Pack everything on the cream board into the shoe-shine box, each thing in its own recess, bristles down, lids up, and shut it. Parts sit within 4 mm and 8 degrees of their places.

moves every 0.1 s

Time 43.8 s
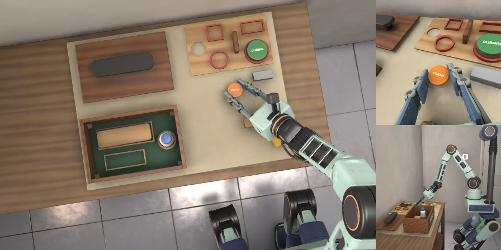C585 R535840306447563557574501567040e581715233

R496484509
R490482520
R484485532
R481490539
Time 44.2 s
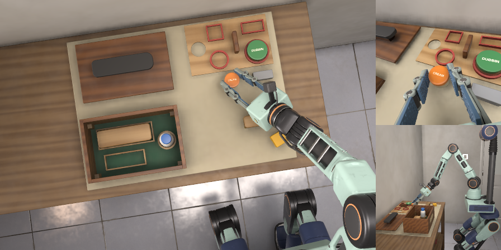C585 R531833314447564556574501568040e580713231

R482498538e500513517
R485503531e500515518
R491506520e498512515
R495508510e497508510
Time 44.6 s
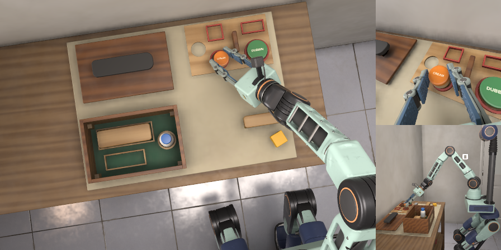C585 R525834327447564556574501568040e580719238

R499506503e497504505
Re499501501
hold
hold
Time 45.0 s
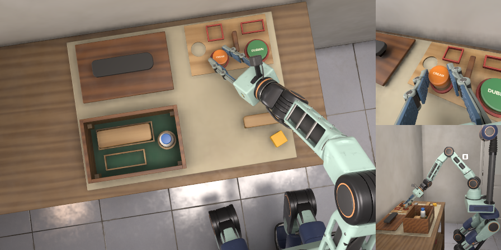C585 R524835328447564557574501567040e579720239

R500501500
R500503500
R500505500
R500505500
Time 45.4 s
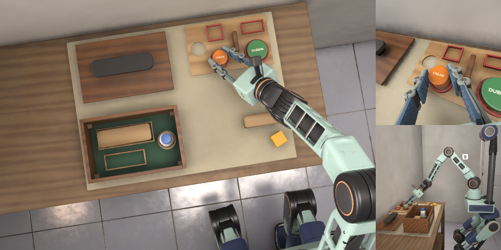C585 R524837328447563557574501568040e579721240

R500506500
R501507500
R501506500
R500503500
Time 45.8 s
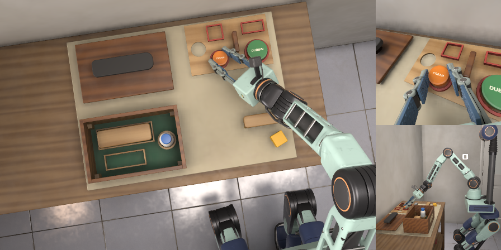C585 R525839328447563557574501567040e579722242

hold
hold
hold
R500501500500500500511
hold
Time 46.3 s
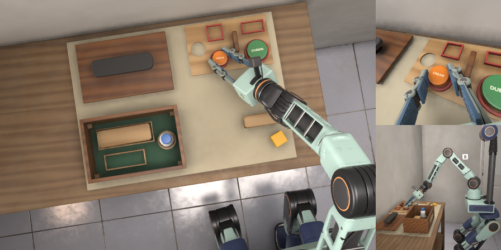C585 R524839328447563557574501567043e578722242

hold
hold
hold
hold
R500494500
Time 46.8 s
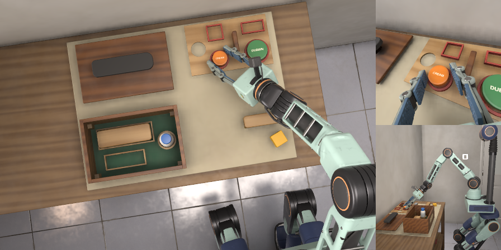C585 R524839328447564557574501567051e578723242

R501488498
R506485491500496499500
R511484484499491499500
R515486480498487499500
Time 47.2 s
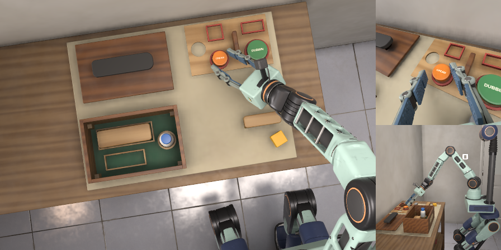C585 R528832323444565552568500574051e583718237

R515491478498484498500
R516494477498483498500
R516495476498483498500
R516496476498482498500
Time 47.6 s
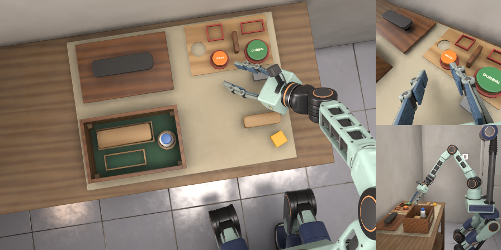C585 R535830313435568535547500588051e588716233

R517496476498481497500
R518497475498482497500
R518497475499482497500
R518498476499482497500
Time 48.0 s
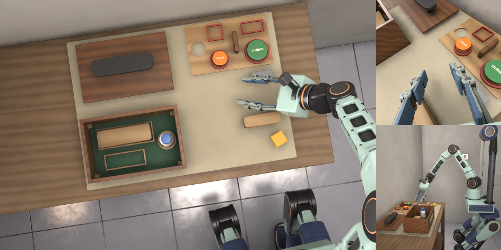C585 R542828302432571516522499597051e590715231

R517499476499482497500
R517499476499482497500
R517500476499482497500
R516502478499484498500
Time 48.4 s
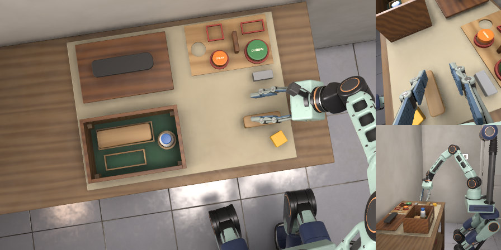C585 R550828292434575498496500600051e591715231

R515504480499487498500
R512505485500492499500
R507506490500496499500
R503505494
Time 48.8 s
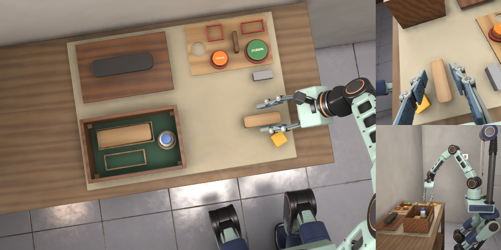C585 R554830286435576491486500599051e592715231

R500502498500499500500
R500500500
hold
R500501500
R500506500
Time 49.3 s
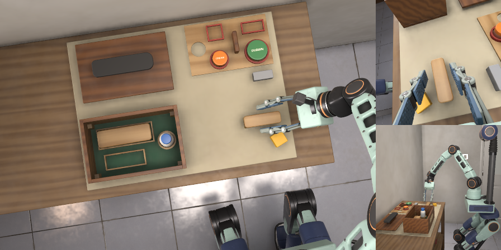C585 R554831286435576491485500599051e592715231

R500511501499499500500
R500514501
R500514500
R500510500
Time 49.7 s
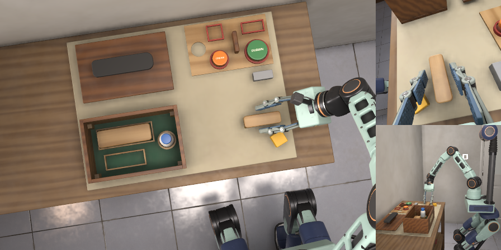C585 R554836286435575489484501599051e593719235

R500506500
hold
R500501500
hold
R500500500500500500460
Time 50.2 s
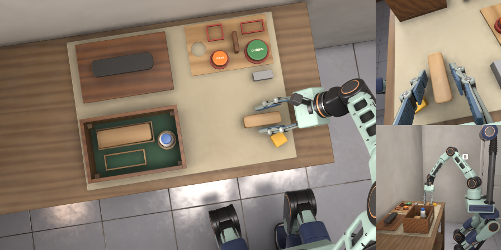C585 R554838286435576489484501599051e594719236

R500501500500500500460
R500501500500500500460
R500500500500500500460
R500500500501500500466
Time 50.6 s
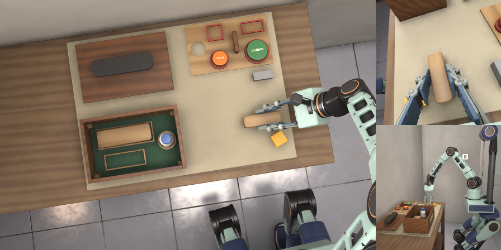C585 R554838286435576489485501599033e594719236

hold
R500500500500500500500
hold
hold
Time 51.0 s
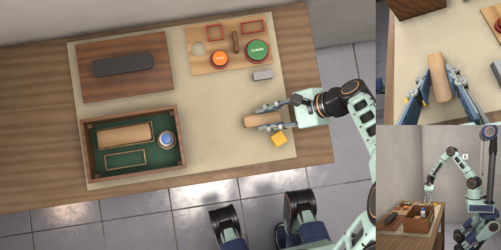C585 R554838286435576490484500599033e594719236

hold
R500494500
R500486500
R496475499
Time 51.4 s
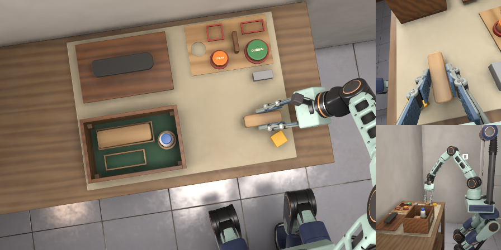C585 R554834286435576490485500599033e593718234

R489466497
R477464493499500500500
R465465491
R457471489498500500500
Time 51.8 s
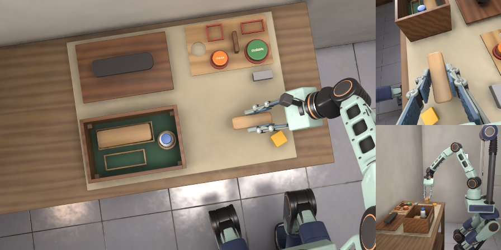C585 R542819283436576490485501599033e586710224

R454476488
R452480488
R452483487498500500500
R450485486
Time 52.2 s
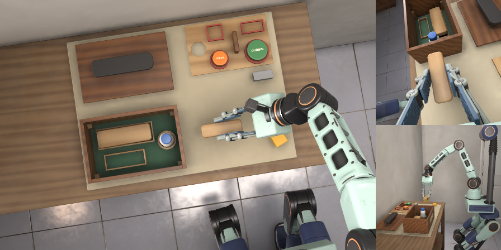C585 R521810277436576487485504599033e579706217

R450488487499500500500
R450490487499500501500
R449492487499500501500
R448494486499500500500
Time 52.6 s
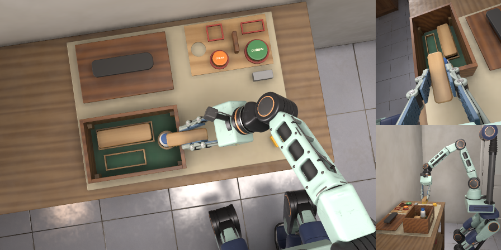C585 R498806271436576486484506599033e572704214

R448496486499500500500
R449499487499500500500
R450502487499500501500
R449507486499501501500e485508514
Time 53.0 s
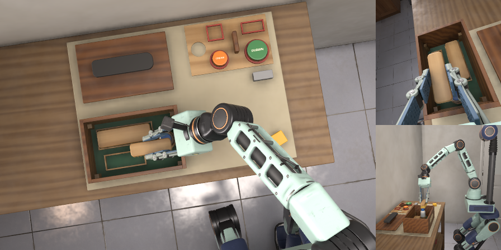C585 R475806264436575484484508598033e565706216

R450513487499501500500
R458524489
R467534492
R482539496
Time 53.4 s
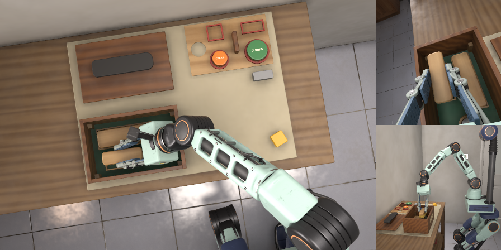C585 R458818260437575483484509598033e557712225

R495538499500500501500
R502529500
R502519501
R501509501
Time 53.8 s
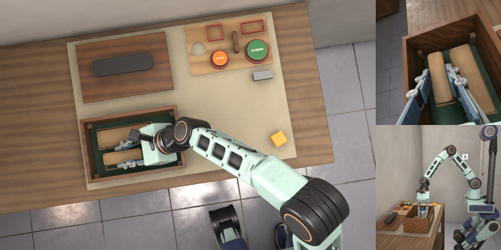C585 R458829260436575483484509598033e555718233

hold
hold
hold
R501502497
R501503495
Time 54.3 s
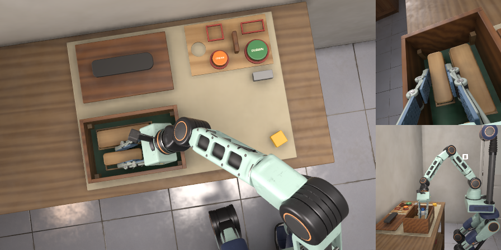C585 R458830259436575483484509598033e555718233

R500504496
R500504498
R500505499
R501506500
